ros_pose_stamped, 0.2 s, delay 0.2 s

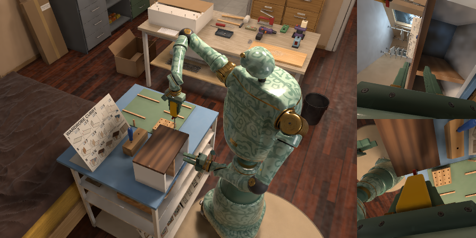R 316 -333 361, 3 0 -100, 49 -87 1, 42. L 372 -127 183, 53 -85 0, 0 0 -100, 34. Base. Camera 1001 823 1562, -38 -62 -69, -85 52 0
right_pose: {position: {x: 0.3164, y: -0.3326, z: 0.3606}, orientation: {x: 0.968, y: 0.252, z: 0.015, w: 0.002}}
right_gripper: {position: 0.0418}
left_pose: {position: {x: 0.3715, y: -0.1272, z: 0.1834}, orientation: {x: -0.198, y: 0.678, z: -0.681, w: 0.194}}
left_gripper: {position: 0.0339}
base: {forward: 0.0000, left: 0.0000, turn_left: 0.000}

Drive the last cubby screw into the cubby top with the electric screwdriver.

right_pose: {position: {x: 0.3162, y: -0.3331, z: 0.3546}, orientation: {x: 0.968, y: 0.251, z: 0.014, w: 0.001}}
right_gripper: {position: 0.0320}
left_pose: {position: {x: 0.3720, y: -0.1279, z: 0.1830}, orientation: {x: -0.198, y: 0.679, z: -0.680, w: 0.193}}
base: {forward: 0.0001, left: 0.0001, turn_left: 0.000}
